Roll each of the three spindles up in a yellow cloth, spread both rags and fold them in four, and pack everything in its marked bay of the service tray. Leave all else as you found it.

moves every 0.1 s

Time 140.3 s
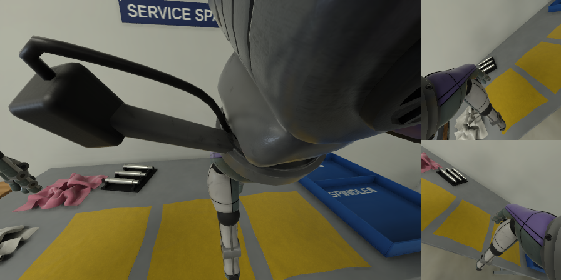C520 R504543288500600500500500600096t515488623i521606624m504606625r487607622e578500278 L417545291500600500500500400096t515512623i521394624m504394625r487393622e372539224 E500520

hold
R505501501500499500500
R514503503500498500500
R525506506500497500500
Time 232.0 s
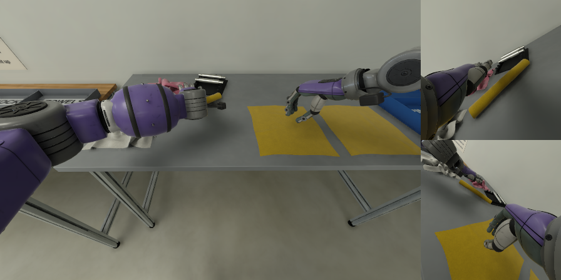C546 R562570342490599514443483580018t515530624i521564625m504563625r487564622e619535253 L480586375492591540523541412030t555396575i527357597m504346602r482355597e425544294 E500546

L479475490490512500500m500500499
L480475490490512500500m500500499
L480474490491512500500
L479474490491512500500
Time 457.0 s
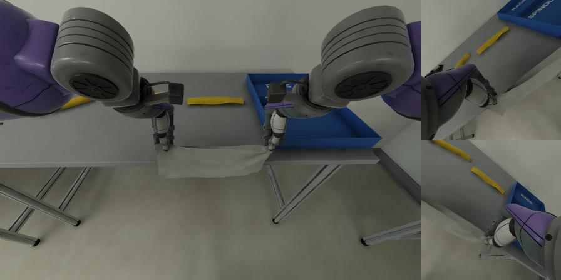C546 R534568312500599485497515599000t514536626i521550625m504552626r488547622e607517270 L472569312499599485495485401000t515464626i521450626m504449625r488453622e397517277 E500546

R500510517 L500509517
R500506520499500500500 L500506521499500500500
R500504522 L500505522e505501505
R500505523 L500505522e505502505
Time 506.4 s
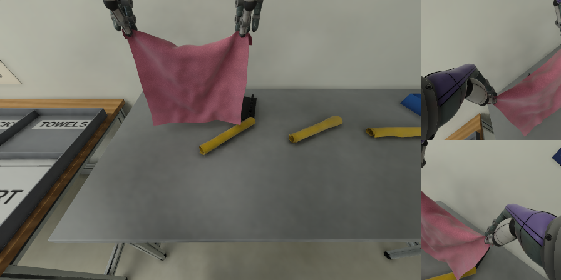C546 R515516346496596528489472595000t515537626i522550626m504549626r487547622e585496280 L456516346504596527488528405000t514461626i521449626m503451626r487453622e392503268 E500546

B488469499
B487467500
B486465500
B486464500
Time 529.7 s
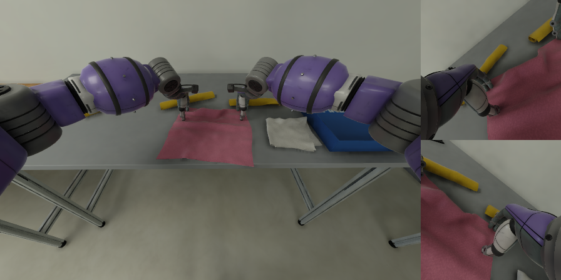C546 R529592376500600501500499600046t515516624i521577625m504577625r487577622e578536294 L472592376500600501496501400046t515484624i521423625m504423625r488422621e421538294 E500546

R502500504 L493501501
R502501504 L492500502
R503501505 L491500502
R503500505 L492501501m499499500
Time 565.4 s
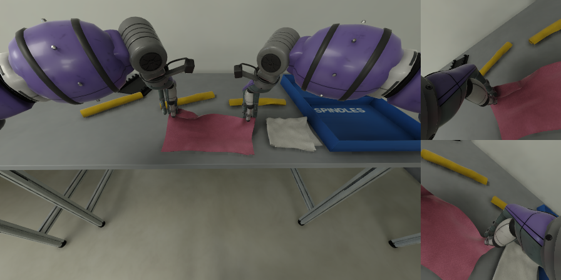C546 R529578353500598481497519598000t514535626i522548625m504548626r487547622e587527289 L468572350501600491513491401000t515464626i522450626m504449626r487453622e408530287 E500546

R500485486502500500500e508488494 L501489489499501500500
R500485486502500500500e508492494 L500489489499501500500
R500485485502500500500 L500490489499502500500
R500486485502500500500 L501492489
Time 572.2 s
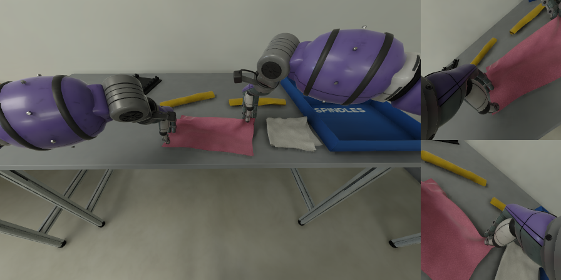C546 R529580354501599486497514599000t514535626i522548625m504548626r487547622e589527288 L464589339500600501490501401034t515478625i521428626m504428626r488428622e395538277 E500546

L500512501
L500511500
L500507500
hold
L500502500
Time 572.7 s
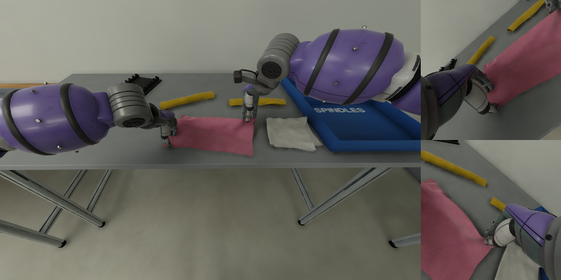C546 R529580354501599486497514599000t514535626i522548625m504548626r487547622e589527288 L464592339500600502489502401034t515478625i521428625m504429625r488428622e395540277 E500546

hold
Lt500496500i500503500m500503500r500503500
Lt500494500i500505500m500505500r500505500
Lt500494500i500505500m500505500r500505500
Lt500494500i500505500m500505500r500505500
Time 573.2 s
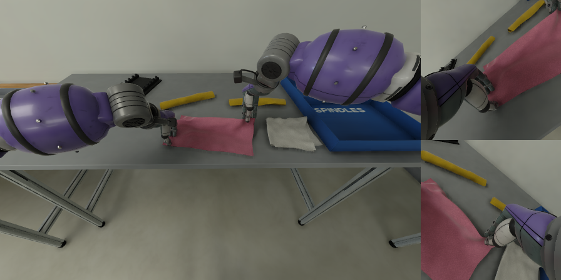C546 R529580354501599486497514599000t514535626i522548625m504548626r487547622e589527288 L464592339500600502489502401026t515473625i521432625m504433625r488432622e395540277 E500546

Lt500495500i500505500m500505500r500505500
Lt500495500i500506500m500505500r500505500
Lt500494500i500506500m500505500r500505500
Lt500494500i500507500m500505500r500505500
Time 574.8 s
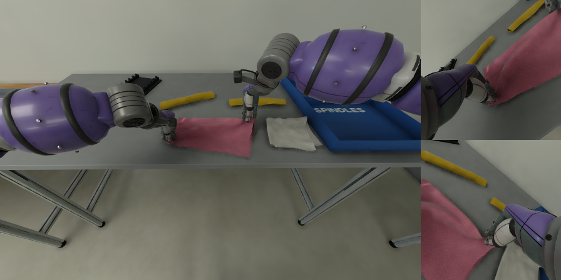C546 R529580354501599486497514599000t515535626i522548625m504548626r487547622e589527288 L465592339500600502489502401000t513457625i522452625m504453625r488453622e395540277 E500546

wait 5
R499502500 Lt503487496i498505498m500501499r499498500
R498503500 Lt502501499i499495501m500490501r499488501
R497504499 Lt502517500i500481502m500483501r499479500
R497504499 Lt502521499i500477501m500477500r499478500
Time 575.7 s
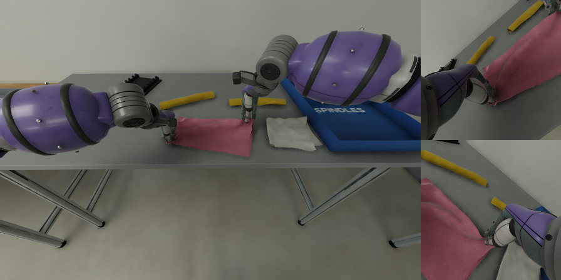C546 R529581353501599486497514599000t514535626i522548625m504548626r487547622e589528288 L465592339500600502489502401000t514460625i522449626m504445626r487442623e396540277 E500546

R497505500 Lt502523499i499476499m501480499r501486499
R497505500 Lt501515498i498479497m501484498r501493499
R497505500 Lt500506499i498485497m501492499
R497504500 Lt499499500i499490498m500500501
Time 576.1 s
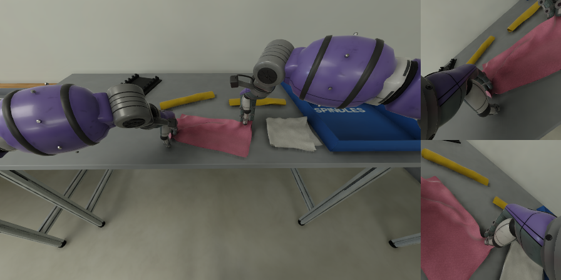C546 R527583353501599486497514599000t514535626i522548625m504548626r487547622e588528288 L465592339500600502489501401043t516482623i520423623m504424624r487427621e395541276 E500546

R497504499 Li500495500
R497504499 Lt499497501i501504502m499503501
R497504500 Li501508503m499503501
R497503500 Lt500499500
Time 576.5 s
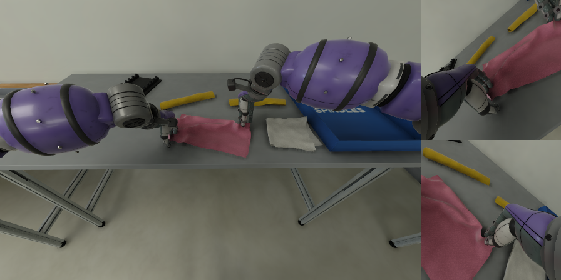C546 R526585353501599486497514599000t514535626i522548625m504548626r487547622e587529289 L464592339500600502489502401040t515480624i521422625m504427625r487427621e395540277 E500546

R498502500 Li500505501
Li500504500
Li500504500
Lm501499500
hold
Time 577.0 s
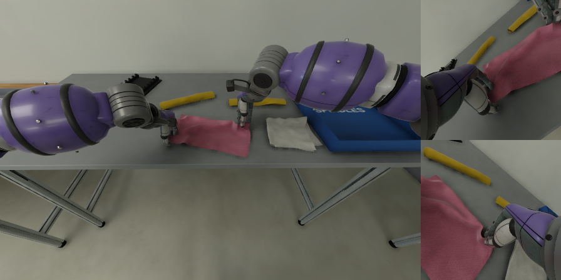C546 R526585353501599486497514599000t514535626i522548625m504548626r487547622e587530289 L465592339500600502489502401036t515479624i521427626m504428626r487427621e395540276 E500546

hold
hold
L499502501500500500500t500498501i500505500m500503500r500502500
L498501502t500496500i500506500m500505500r500504500
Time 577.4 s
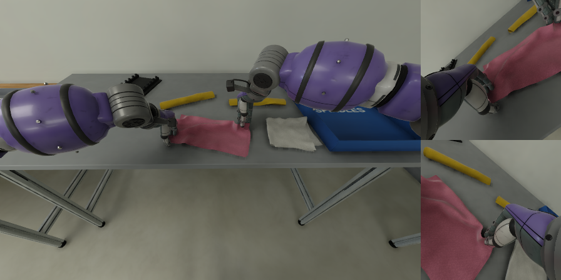C546 R526585353501599486497514599000t514535626i522548625m504548626r487547622e587530289 L464592340500600503489503401033t515478625i521430626m504429626r487428621e395541276 E500546

L497501503t500495500i500506500m500505500r500504500
L497501503500500500500t500494500i500507500m500505500r500504500
Li500506500m500505500r500504500
Lt500495500i500507500m500505500r500504500
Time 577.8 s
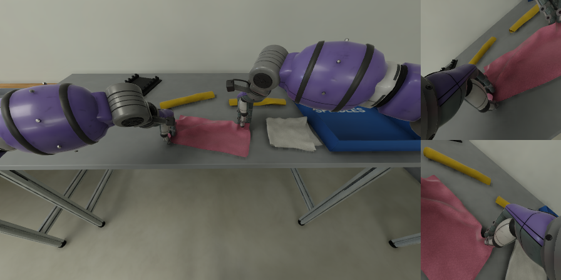C546 R526585353501599486497514599000t514535626i522548625m504548626r487547622e587530289 L464592341500600503489503401020t515472625i521437626m504436626r487433621e395541276 E500546

Lt500495500i500507500m500505500r500504500
Lt500495500i500507500m500505500r500504500
Lt500495500i500508499m500505500r500504500
Lt500495500i500508499m500505500r500504500
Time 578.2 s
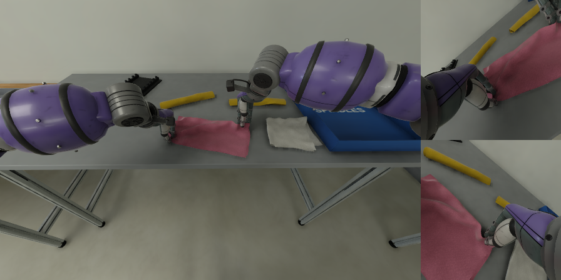C546 R526585353501599486497514599000t514535626i522548625m504548626r487547622e587530289 L464592341500600503489503401010t515468625i521443626m504442626r487438621e395540276 E500546

Lt500494500i500508499m500505500r500504500
Lt500493500i500507499m500505500r500504500
Lt500493499i500507498m500506499r500504500
Lt500492499m500506499r500504500
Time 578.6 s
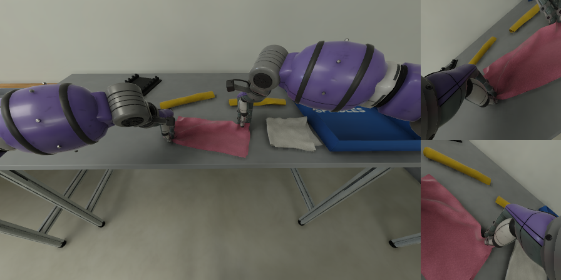C546 R526585353501599486497514599000t514535626i522548625m504548626r487547622e587530289 L464592341500600503489503401001t515464626i522449626m504447626r487443621e395541276 E500546

Lt500495499m500506500r500505500
Lt500494498i499503499m500502499r500505500
Lt500489497i499506498m500502498r500508500
Lt500484495i499508497m500503497
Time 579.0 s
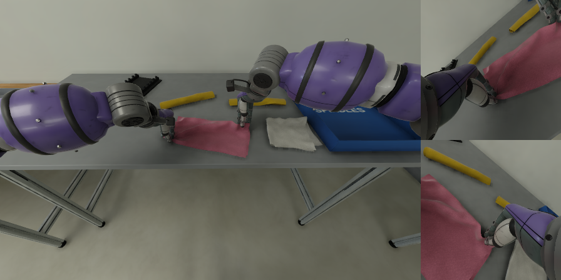C546 R526585353501599486497514599000t514535626i522548625m504548626r487547622e587530289 L464592341500600503489503401000t515463626i522449626m504449626r487451622e395541276 E500546

Lt501482494i499510496m500504498
hold
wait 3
R500499501 L501496501
R500497502 L502490502e502492503
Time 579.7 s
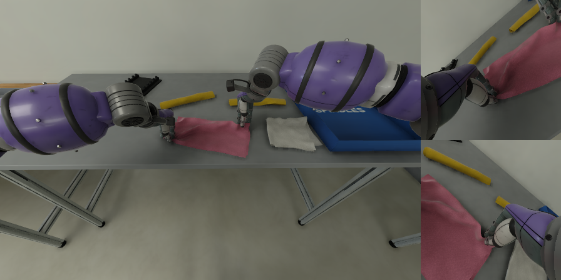C546 R526585353501599486497514599000t514535626i522548625m504548626r487547622e587530289 L464591341500600503489503401000t516463625i522449626m504449626r487453622e395540276 E500546

R500494503 L503483504
R500492504501500500500 L504479505501500500500
R500491505502500500500 L505476507
R500491506 L505477509501500500500
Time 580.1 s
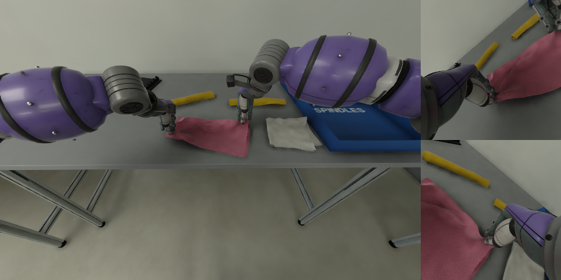C546 R526582355501599488497512599000t514535626i522548625m504548626r487547622e586528289 L465583343500600504489504401000t516463625i522449626m504449626r487453622e397536278 E500546

R500491508502500500500 L504477511502500500500
R500492508 L503478512502500499500
R500492508502500500500e496494502 L502479512502500499500
R500492509502500500500e497492501 L502478513502500500500
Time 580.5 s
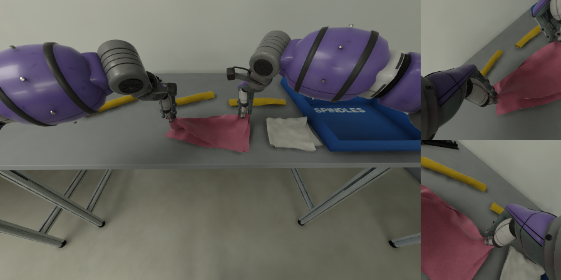C546 R526579358501599489497511599000t514535626i522548625m504548626r487547622e585527290 L467575347501600506489506401000t516463625i522449626m504449626r487453622e399533280 E500546

R500492509502500500500e496495502 L502478513503500500500
R501492509502500500500 L502479513503500500500
R500491509502500501500 L502479513
R500491509502500501500 L503479512502500500500
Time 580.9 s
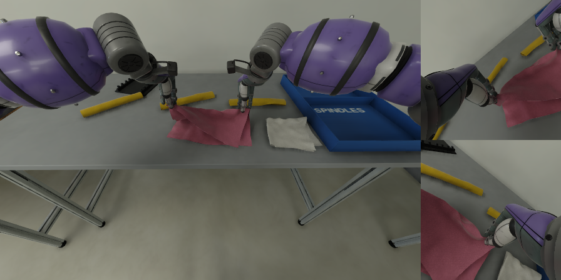C546 R526576362501600492497508600000t514535626i522548625m504548626r487547622e584525291 L467566353501600509489509401000t516463625i522449626m504449626r487453622e402530283 E500546

R500492509502500500500 L503479513503500500500e507489505
R500492509502500500500 L502479513503500500500e506488504
R500491509502500500500 L502479513502500499500
R500490509502500500500 L502479513502500499500
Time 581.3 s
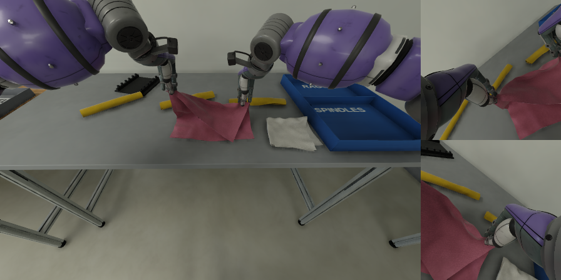C546 R526571366500600495497505600000t514535626i522548625m504548626r487547622e582524291 L469555359502599513489513401000t516462625i522449626m504449626r487453622e405525285 E500546

R500489509502500500500 L502478514503500500500
R500489509502500500500 L501480514503500500500
R500488510502500500500 L501479514503500500500
R500488510502500500500 L501480514503500500500
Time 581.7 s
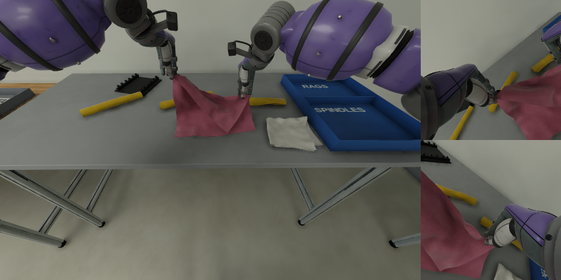C546 R526566370500600498497502600000t514535626i522548625m504548626r487547622e580522292 L469546365502599516489516402000t516462625i522449626m504449626r487453622e408521287 E500546

R500488509502500500500 L502480513503500499500
R500488509502500500500 L501479514503500499500
R500487510502500500500e494491502 L501479514503500500500
R500487510502500500500 L501480514503499500500
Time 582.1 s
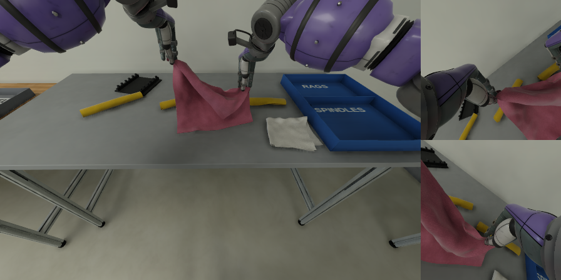C546 R526561374500600501497499600000t514535626i522548625m504548626r487547622e577520293 L470538371502598520489520403000t516462625i522449626m504449626r487453622e412518289 E500546

R500487509502500500500 L501479514503500500500
R500488509502500500500 L500479514503500500500
R500487510502500500500 L501479514503500500500e512487503
R500488510502500500500 L501480513503500500500
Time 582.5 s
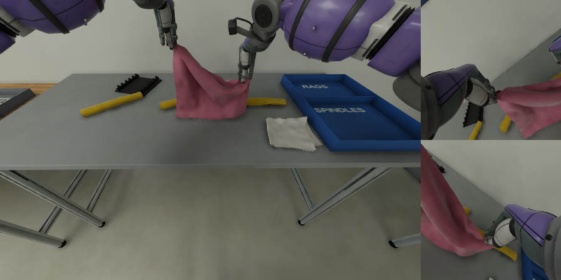C546 R526556378500600503497497600000t514535626i522548625m504548626r487547622e574518294 L470530377502597523489523403000t516462625i522449626m504449626r487453622e417514290 E500546

R500490507502500500500 L501484510
R500492505 L501488508502500499500
R500496503 L500494505
hold
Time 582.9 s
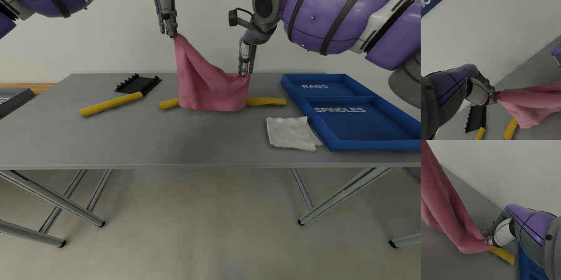C546 R526552381500600505497495600000t514535626i522548625m504548626r487547622e572517294 L470524381503597526489526404000t516462625i522449626m504449626r487453622e421511291 E500546

hold
hold
hold
L500500500
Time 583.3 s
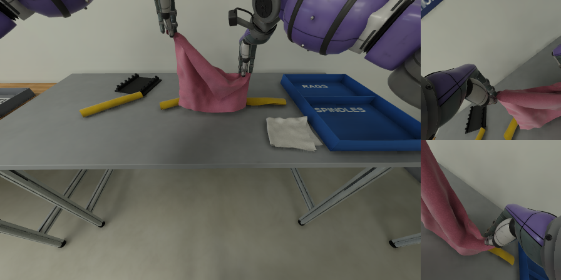C546 R526552381500600505497495600000t514535626i522548625m504548626r487547622e572517294 L470523381503596526489526404000t516462625i522449626m504449626r487453622e421511291 E500546

hold
hold
hold
hold
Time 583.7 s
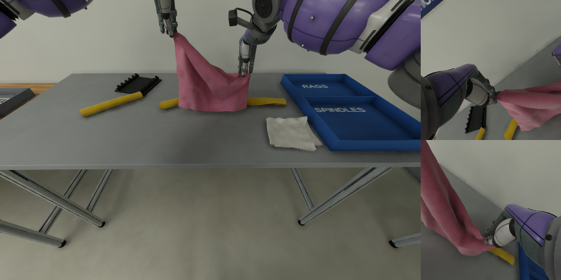C546 R526552381500600505497495600000t514535626i522548625m504548626r487547622e572517294 L470523381503596526489526404000t516462625i522449626m504449626r487453622e421511291 E500546

hold
hold
hold
hold
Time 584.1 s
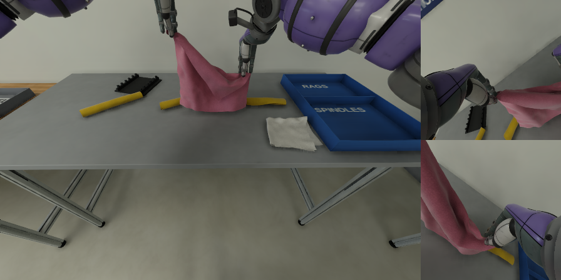C546 R526552381500600505497495600000t514535626i522548625m504548626r487547622e572517294 L470523381503596526489526404000t516462625i522449626m504449626r487453622e421511291 E500546

hold
hold
hold
hold
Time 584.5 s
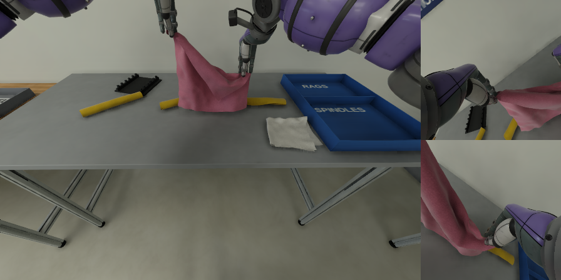C546 R526552381500600505497495600000t514535626i522548625m504548626r487547622e572517294 L470523381503596526489526404000t516462625i522449626m504449626r487453622e421511291 E500546

hold
hold
hold
hold
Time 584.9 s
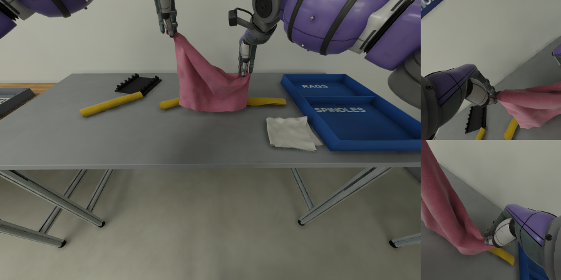C546 R526552381500600505497495600000t514535626i522548625m504548626r487547622e572517294 L470523381503596526489526404000t516462625i522449626m504449626r487453622e421511291 E500546

hold
hold
hold
hold
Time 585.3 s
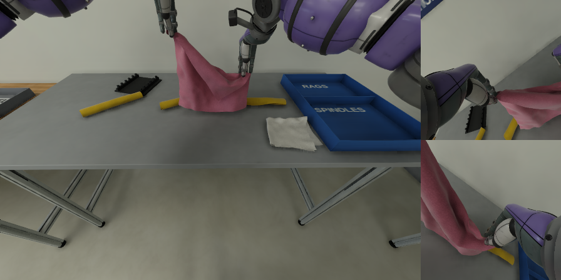C546 R526552381500600505497495600000t514535626i522548625m504548626r487547622e572517294 L470523381503596526489526404000t516462625i522449626m504449626r487453622e421511291 E500546

hold
hold
R500505486 L500508486499500500500
R499509471 L499515471497500501500
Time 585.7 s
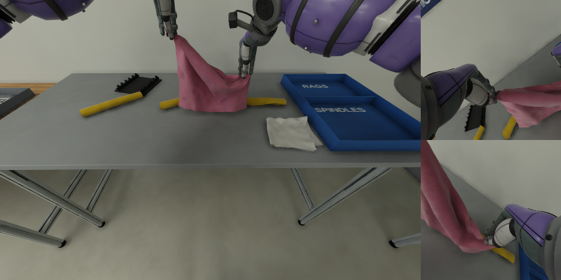C546 R526553379500600505497495600000t514535626i522548625m504548626r487547622e574517294 L470525379503597526489526404000t516462625i522449626m504449626r487453622e419512290 E500546

R499512464499500500500 L498518464497500501500
R499511465e523500489 L499519465497500500500
R499511468498500500500e519499490 L499522467496500500500
R498509471e515501492 L498524470496500500500
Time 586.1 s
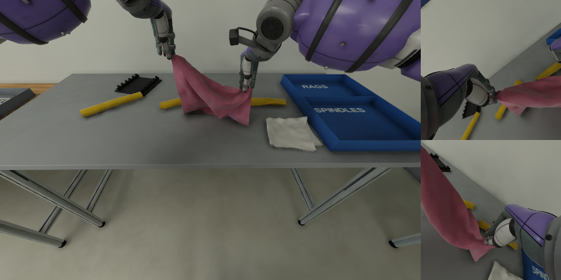C546 R525558363500600504497496600000t514535626i522548625m504548626r487547622e584518289 L470534363502598521489521403000t516462625i522449626m504449626r487453621e409516286 E500546

R498508475498500500500e511502494 L498528473496500500500
R498506478498500500500e508499495 L498531476496500501500
R498506479 L498532478496500501500
R498505480498500500500 L499532477496500500500
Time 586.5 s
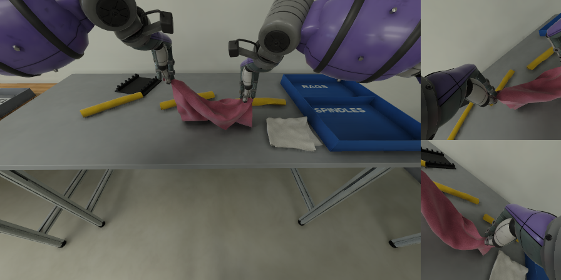C546 R524561354500600503497497600000t514535626i522548625m504548626r487547622e589519287 L469546353502598517489517402000t516462625i522449626m504449626r487453621e403521283 E500546

R498506480 L498532477496500500500
R497506479 L498532476496500500500e488510491
R497506481499500500500 L498531477496500501500e490507492
R498507484498500500500 L498531478496500501500
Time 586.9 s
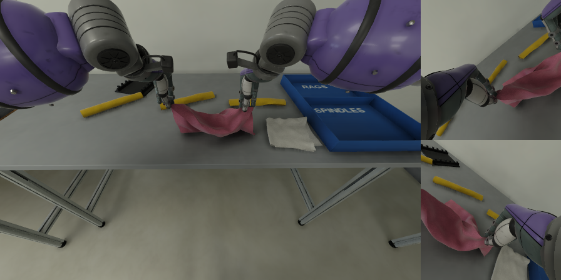C546 R523564345500600501497499600000t514535626i522548625m504548626r487547622e592519285 L468561342501599512489512401000t516462625i522449626m504449626r487453621e398526279 E500546

R498509489 L498533478496500500500
R498510493 L497532478496500500500
R497512496 L496532478495500500500
R497512497 L496532478496500501500
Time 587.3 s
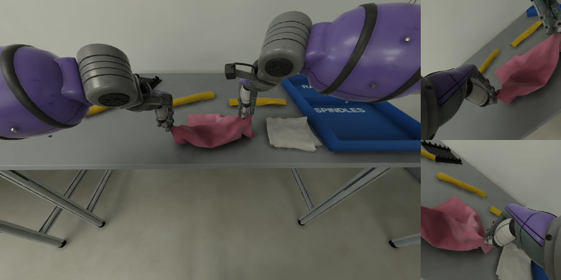C546 R522568342500600500497500600000t514535626i522548625m504548626r487547622e592521285 L467575333501600506490506401000t516462625i522449626m504449626r487453621e394532276 E500546

R497512497 L497532477496501501500
R498513497 L496532477496500500500
R497516499 L496530476496500500500e491508490
R496517502 L496526476
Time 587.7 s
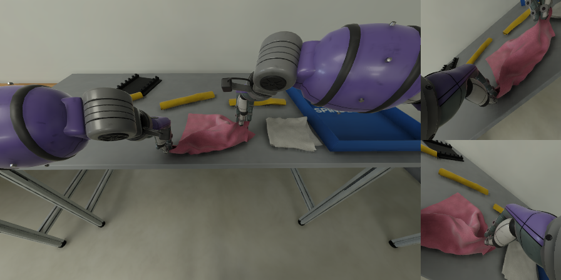C546 R521574341500600500497500600000t514535626i522548625m504548626r487547622e592524285 L465588322500600501489501401000t516462625i522449626m504449626r487453621e391537272 E500546

R497512502 L498516484
hold
L500501499
L500500500
L500500500
hold
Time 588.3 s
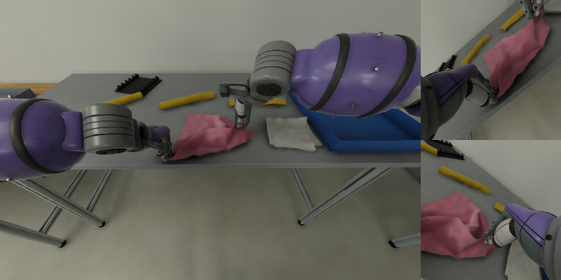C546 R521576342500600500497500600000t514535626i522548625m504548626r487547622e591526286 L465591319500600500489500401000t516462625i522449626m504449626r487453621e390539270 E500546

Lt501484495i498509497
L500500499t500491497i498503499m500499499r500494501
Lt500504499i499489501m500489500r500489500
L500499498t500513499i499484500m500483500r499480500
Lt500515499i500482499m500484500r500484500
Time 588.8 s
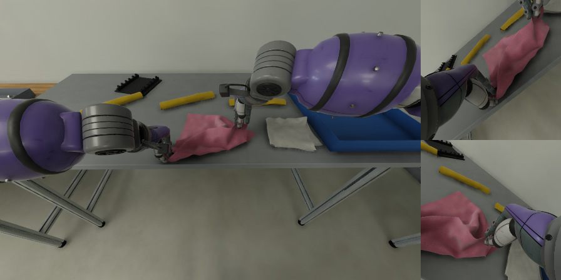C546 R521576342500600500497500600000t514535626i522548625m504548626r487547622e591526286 L465590319500600500489500401009t515465624i521442628m504439625r487442622e390539270 E500546

L500499498t500511500i500487499m500491500
Li500494499m500497500r501495500
L500499498
hold
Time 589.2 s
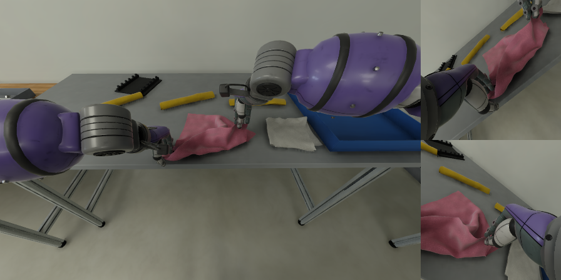C546 R521576342500600500497500600000t514535626i522548625m504548626r487547622e591526286 L465590318500600500489500401030t515476624i521430626m504430625r488431622e389538270 E500546

L500500499
hold
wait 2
L500494500t500502500i500498500m500498500r500497500
L500489501t500508500i500492500m500492500r500491500
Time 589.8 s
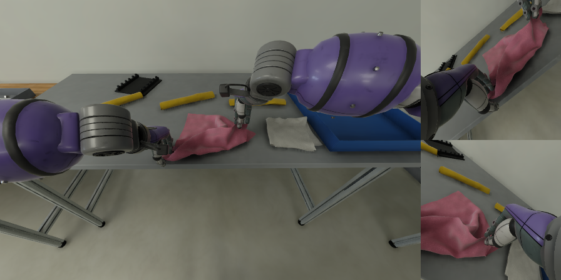C546 R521576342500600500497500600000t514535626i522548625m504548626r487547622e591526286 L465590318500600500489500401031t515476624i521430626m504430625r488430622e389538270 E500546

L501484504t500509500i500491500m500491500r500490500
L503483507m500493500
L506487513
L508492520500501500500
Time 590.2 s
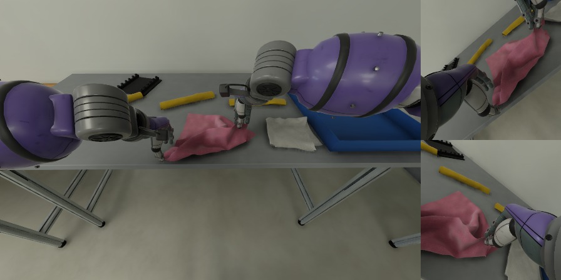C546 R521576342500600500497500600000t514535626i522548625m504548626r487547622e591526286 L466583320500600500489500401048t515485624i521421626m504421625r488420622e391536272 E500546

L509495523t500501500
L510496523501501500500
L511497523e512496513
L510498523
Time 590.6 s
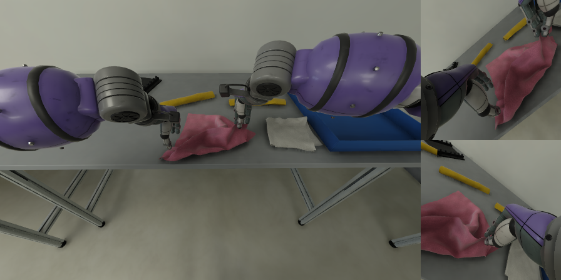C546 R521576342500600500497500600000t514535626i522548625m504548626r487547622e591526286 L470581329500600501488501401049t515486624i521421626m504421625r488420622e396535278 E500546

L510501523501501500500
L510504522
L508505518500501500500
L506504512500501500500
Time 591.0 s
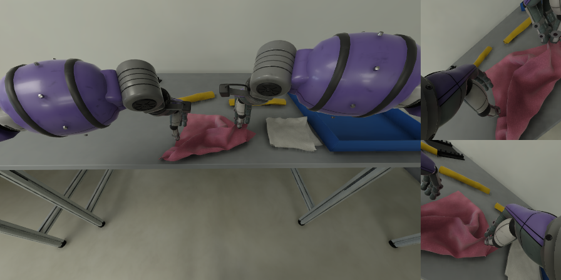C546 R521576342500600500497500600000t514535626i522548625m504548626r487547622e591526286 L474582340500600501486501401049t515486624i521421626m504421625r488420622e402535283 E500546

L503503506
hold
hold
hold
